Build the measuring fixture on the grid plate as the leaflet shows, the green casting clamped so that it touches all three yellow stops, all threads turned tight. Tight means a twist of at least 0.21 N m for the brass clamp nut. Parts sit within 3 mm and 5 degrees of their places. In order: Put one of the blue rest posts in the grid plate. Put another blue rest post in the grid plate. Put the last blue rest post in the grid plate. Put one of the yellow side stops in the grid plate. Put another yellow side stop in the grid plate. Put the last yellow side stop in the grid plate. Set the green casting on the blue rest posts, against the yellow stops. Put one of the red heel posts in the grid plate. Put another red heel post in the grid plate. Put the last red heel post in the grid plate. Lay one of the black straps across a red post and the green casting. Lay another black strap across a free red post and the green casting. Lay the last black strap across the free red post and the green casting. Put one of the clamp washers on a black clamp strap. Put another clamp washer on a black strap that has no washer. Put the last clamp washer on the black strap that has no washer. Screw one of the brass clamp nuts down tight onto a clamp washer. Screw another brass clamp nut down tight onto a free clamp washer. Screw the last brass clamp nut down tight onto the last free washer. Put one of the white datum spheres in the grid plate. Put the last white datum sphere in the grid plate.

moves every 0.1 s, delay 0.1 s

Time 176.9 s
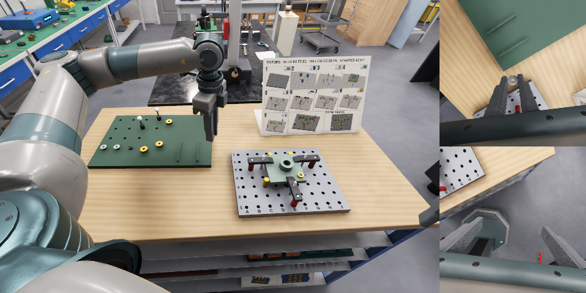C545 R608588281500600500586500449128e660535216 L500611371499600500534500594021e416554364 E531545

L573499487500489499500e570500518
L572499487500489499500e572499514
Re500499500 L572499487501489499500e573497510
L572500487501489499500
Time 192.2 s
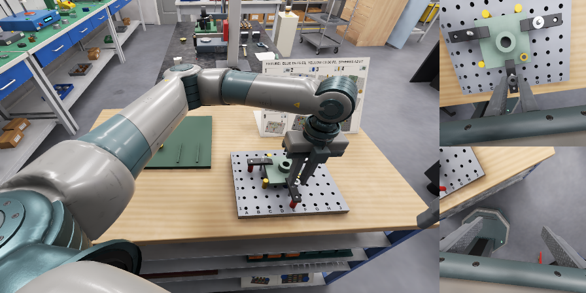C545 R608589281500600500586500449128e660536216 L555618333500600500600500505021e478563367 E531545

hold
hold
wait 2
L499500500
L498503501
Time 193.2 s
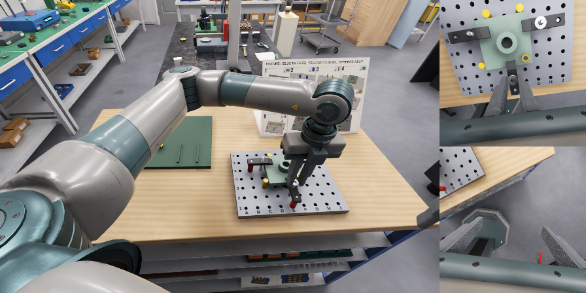C545 R608589281500600500586500449128e660536216 L554620333500600500600500505021e477564367 E531545

L499507499
L499507499
L499507499
L499506499
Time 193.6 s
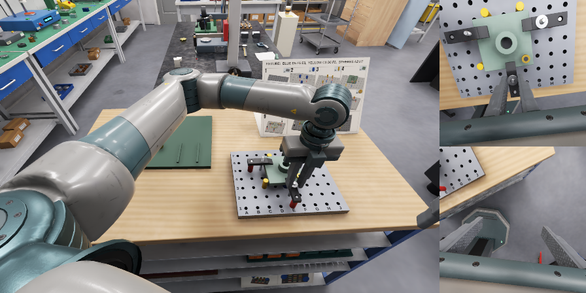C545 R608589281500600500586500449128e660536216 L555623333500600500600500505021e477565366 E531545

L498504500
hold
hold
hold
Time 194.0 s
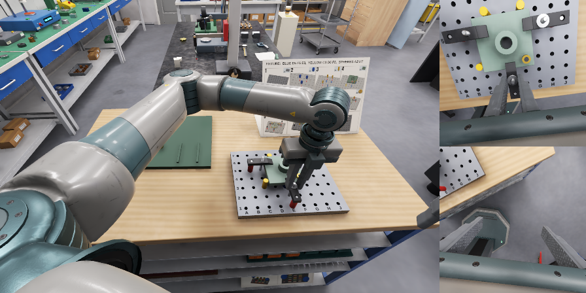C545 R608589281500600500586500449128e660536216 L554624333500600500600500505021e477566366 E531545

L499500500500500500515
hold
hold
hold
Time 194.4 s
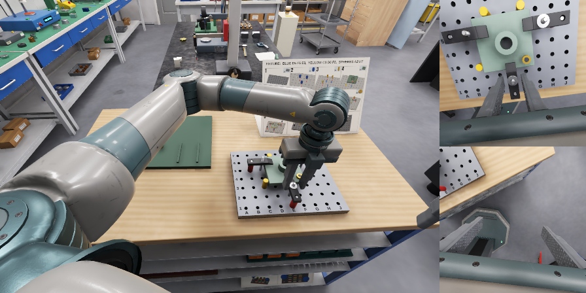C545 R608589281500600500586500449128e660536216 L555624333500600500600500505036e477566366 E531545

L498495499
L498485499
L492475501500499500500
L475470507500497500500
L455472513500495500500
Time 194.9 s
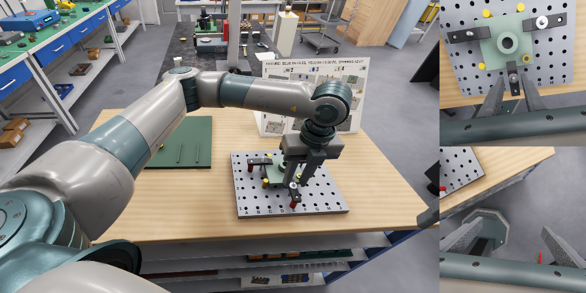C545 R608589281500600500586500449128e660536216 L552618334500600500600500506036e475563367 E531545

L439479518500494500500
L431488521500493500500
L428494521500492500500
L428497521500492500500
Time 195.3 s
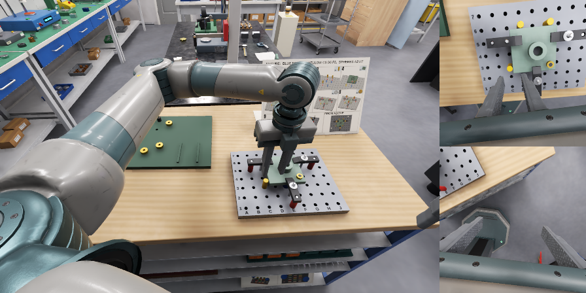C545 R608589281500600500586500449128e660536216 L533613340501600500599499514036e455560370 E531545

L428499521500492501500
L427499521500492501500
L427499521500492501500e418495486
L427499522500492501500
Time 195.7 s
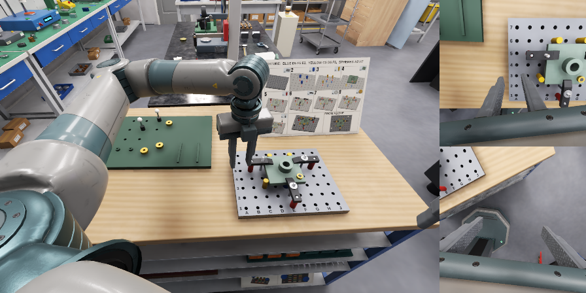C545 R608589281500600500586500449128e660536216 L510613347501600500597499522036e429560368 E531545

L427499522500492501500
L428499521500492501500
L427500521500492500500
L428500521500492500500e427493460
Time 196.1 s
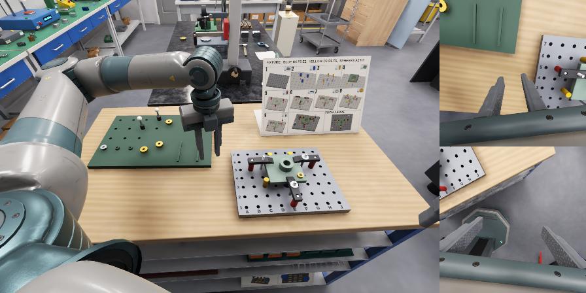C545 R608588281500600500586500449128e660535216 L487612354501600500595499531036e403557359 E531545

L428499521500492500500e432489457
L428499521500492501500
L427499521500492501500
L428499521500492501500
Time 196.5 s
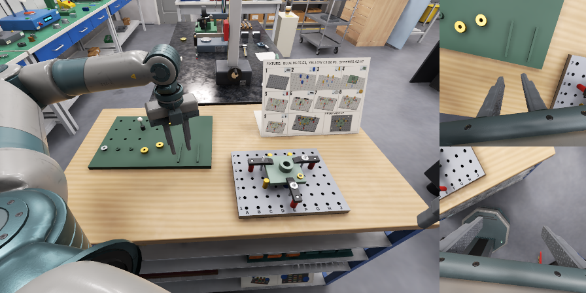C545 R609589282500600500586500449128e660535216 L465613361501600500592500539036e382555344 E531545

L428499521500492501500
L428499521500492501500
L428499521501492501500
L428500521501492500500
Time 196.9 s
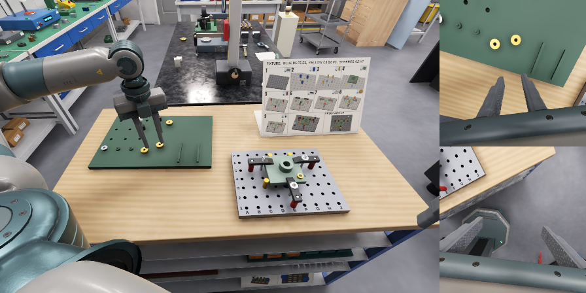C545 R609589282500600500586500449128e661535216 L442613368500600499588500547036e367552328 E531545

L428501521501492500500
L428503521500492501500
L428506521501492501500
L429511520501492501500
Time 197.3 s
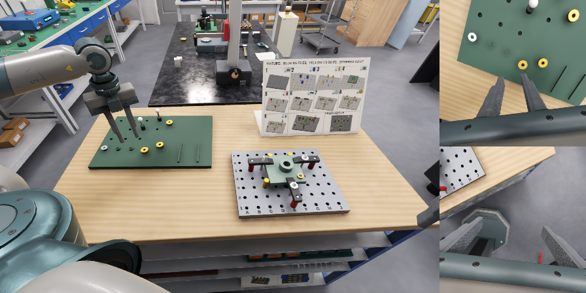C545 R609589282500600500586500449128e661536216 L419614376501600499584500555036e359549316 E531545

L431517520501492501500
L435523518501492501500e491498483
L443532516501492501500
L455537513501492500500
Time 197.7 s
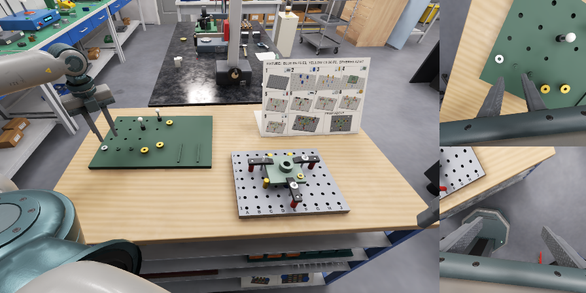C545 R609589282500600500586500449128e661536216 L398621382501600500579500562036e355547309 E531545

L471536508501493500500
L484529504501495501500
L494518501
hold
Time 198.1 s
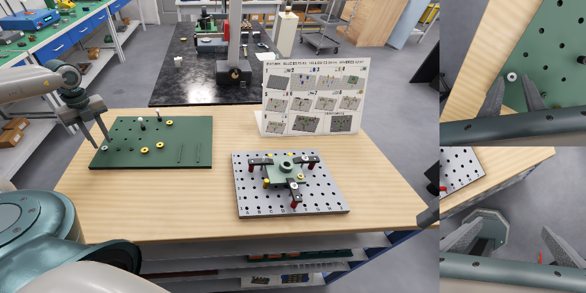C545 R609589282500600500586500449128e661536216 L391632384500600500574500567036e355547308 E531545

hold
hold
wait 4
L502498498
hold
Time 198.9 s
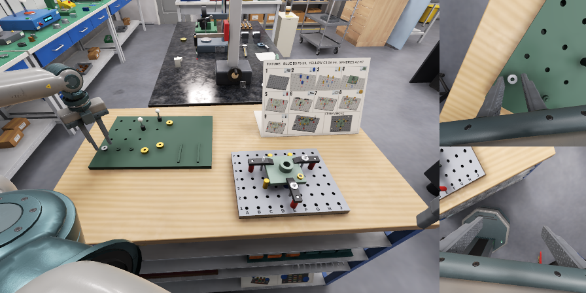C545 R609589282500600500586500449128e661536216 L391633384500600500574500567036e355548308 E531545

hold
L501498498
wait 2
L500499499
L500503498
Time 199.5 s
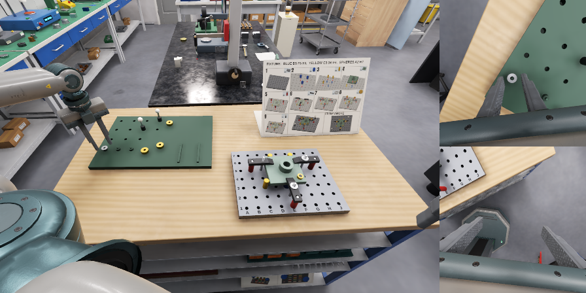C545 R609589282500600500586500449128e661536216 L391633384500600500574500567036e355547308 E531545

L499508498
L499509497
L499508498
hold
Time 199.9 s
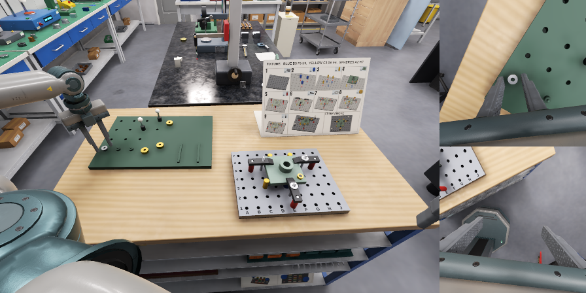C545 R609589282500600500586500449128e661536216 L391635384500600500574500567036e355547309 E531545

hold
hold
L501499499
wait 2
L500499498500500500463
hold
